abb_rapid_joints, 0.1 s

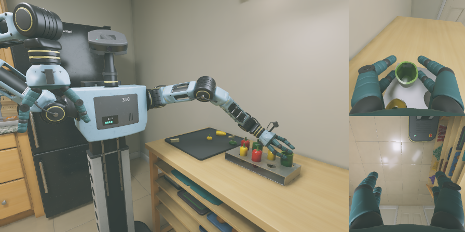R joints -11 133 39 106 -43 95 128, 382 -250 1219, 0 0 -100, 0 100 0, 112, tips 19 -66 131, 19 66 131, -19 66 131, -19 -66 131. L joints 108 18 135 77 139 51 148, 601 607 967, 86 20 -46, 22 -97 0, 42, tips 19 29 131, 19 -29 131, -19 -29 131, -19 29 131. Torso joints 710. Base. Camera 906 -276 1330, -78 58 -23, 60 80 -1
T_ROB_R: MoveAbsJ [-11.2,133.5,38.8,106.4,-42.7,95.2,128.4], vmax, fine, tool0;
T_ROB_R: g_MoveTo 111.7;
T_ROB_R: Set_thumb [18.6,-65.8,131.2];
T_ROB_R: Set_index [18.6,65.7,131.2];
T_ROB_R: Set_middle [-18.6,65.7,131.2];
T_ROB_R: Set_ring [-18.6,-65.7,131.2];
T_ROB_L: MoveAbsJ [107.7,17.7,134.8,77.2,138.7,51.3,148.5], vmax, fine, tool0;
T_ROB_L: g_MoveTo 41.5;
T_ROB_L: Set_thumb [18.5,29.0,130.9];
T_ROB_L: Set_index [18.6,-28.7,131.0];
T_ROB_L: Set_middle [-18.6,-29.5,131.1];
T_ROB_L: Set_ring [-18.6,29.0,131.2];
Set_torso [709.8];
Set_base [0.0,0.0,0.0];

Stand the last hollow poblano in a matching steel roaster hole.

T_ROB_R: MoveAbsJ [-11.1,133.4,38.8,106.5,-42.8,95.2,128.4], vmax, fine, tool0;
T_ROB_L: MoveAbsJ [107.2,17.7,135.0,76.9,138.8,50.9,148.3], vmax, fine, tool0;
T_ROB_L: g_MoveTo 58.7;
T_ROB_L: Set_thumb [18.5,37.9,130.9];
T_ROB_L: Set_index [18.6,-37.6,131.0];
T_ROB_L: Set_middle [-18.6,-21.0,128.6];
T_ROB_L: Set_ring [-18.6,22.1,129.8];
